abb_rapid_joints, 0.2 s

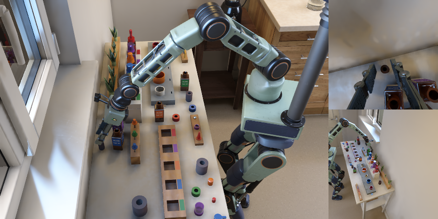R joints -36 46 -11 91 6 16 7, 639 294 83, 45 14 -88, 29 -96 0, 40. Torso joints 403. Base. Camera 200 1086 1067, 16 -70 -69, -97 -22 0
MoveAbsJ [-35.9,45.6,-11.3,91.0,6.4,16.5,7.4], vmax, fine, tool0;
g_MoveTo 39.9;
Set_torso [403.1];
Set_base [0.0,0.0,0.0];

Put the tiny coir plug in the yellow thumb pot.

MoveAbsJ [-35.7,46.9,-10.9,91.0,6.5,15.2,7.4], vmax, fine, tool0;
Set_base [0.1,-0.2,0.0];
